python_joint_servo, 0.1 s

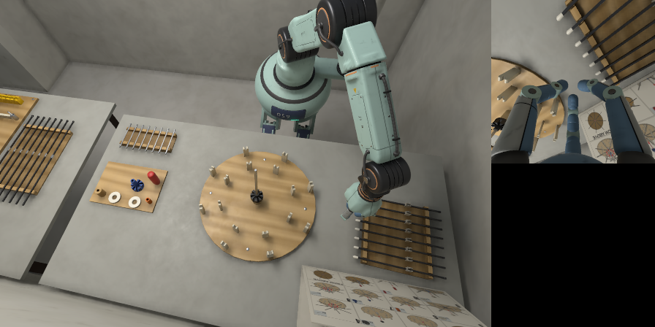R joints -26 31 87 -6 53 10, 482 236 120, 1 0 -100, 94 33 1, 19, tips 0 -18 147, 15 9 147, -15 9 147. Torso joints 203. Base. Camera 794 14 929, -46 -14 -88, -19 98 -5
arm.servo_j([-0.448, 0.536, 1.517, -0.105, 0.924, 0.169])
arm.gripper.move(0.019)
arm.move_thumb(0.000, -0.018, 0.147)
arm.move_index(0.015, 0.009, 0.147)
arm.move_middle(-0.015, 0.009, 0.147)
torso.move(0.203)
base.move(0.000, 0.000, 0.000)

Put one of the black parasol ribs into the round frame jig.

arm.servo_j([-0.447, 0.534, 1.520, -0.105, 0.922, 0.168])
base.move(0.000, 0.032, 0.000)
